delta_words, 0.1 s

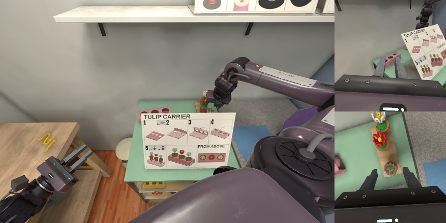R 260 502 505, 6 94 33, 99 0 -17, 63. L -298 435 202, 56 1 83, 80 24 -55, 22. Base. Head -32 47. Camera 1544, 0 74 67, 100 0 0

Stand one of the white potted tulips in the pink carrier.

R down 30 tipaway 0 open 11 L right 0 tipaway 0 B500500500
